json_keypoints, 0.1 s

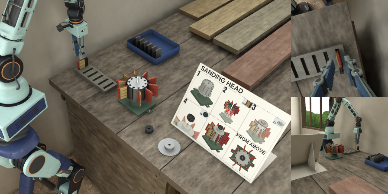R 473 29 112, -2 2 -100, 25 97 1, 26. Base. Camera -578 -928 1105, 65 35 -68, 50 -87 3
{"arm": {"points": [475.0, 26.9, 232.0, 467.0, 6.5, 111.8, 478.2, 51.0, 112.3]}, "base": [0.0, 0.0, 0.000]}

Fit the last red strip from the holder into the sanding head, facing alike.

{"arm": {"points": [473.3, 26.4, 231.8, 466.1, 6.5, 111.5, 477.4, 50.9, 112.1]}}
